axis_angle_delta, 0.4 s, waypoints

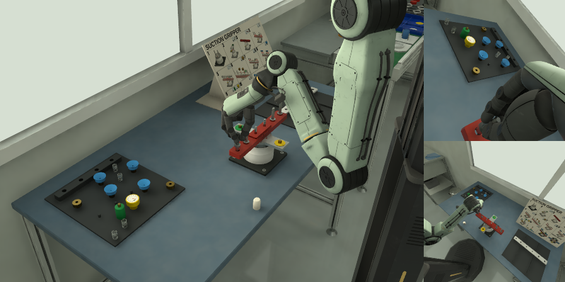R 359 -167 167, -3 0 -100, 98 18 -3, 0, tips 20 46 149, 31 62 150, 8 64 151, -13 49 74. Base. Camera 202 921 916, 18 -80 -57, -98 -21 -1

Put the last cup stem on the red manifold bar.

position: -0.1 0.1 -1.5; rotation: 0.43 -0.90 0.07 0.1; gripper: 0.0; thumb: 0.0 0.5 -0.1; index: -0.1 -0.3 -0.1; middle: 0.0 -0.3 -0.1; ring: 0.0 0.0 0.0
base: 0.0 0.0 0.0
